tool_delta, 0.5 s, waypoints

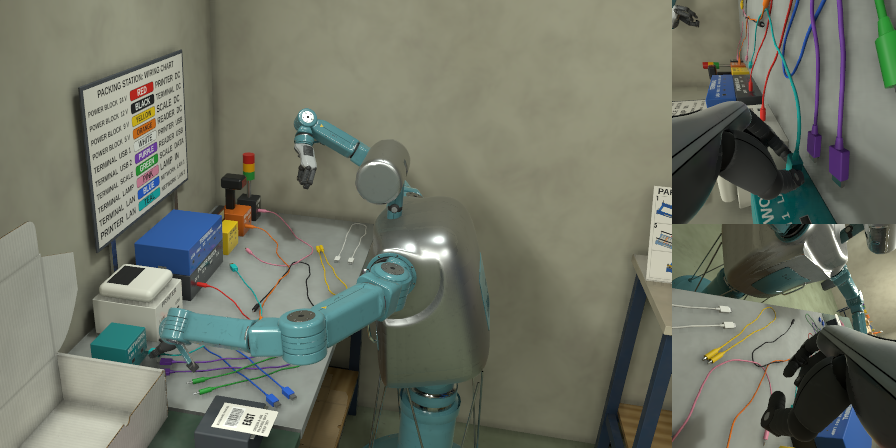R -79 776 2095, -25 96 -7, 32 1 -95, 12, tips 18 28 107, 17 66 108, 7 44 74. L -388 937 1378, -66 72 19, -27 0 -96, 5, tips 16 -31 124, 16 -59 126, 6 -44 65. Base. Camera 974, 2 40 92, 100 -4 0

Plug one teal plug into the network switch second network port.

R500500499500500500501t500500500i500501500m500500500 L500500500499500499495t500494498i501507498m500499499 B500501500
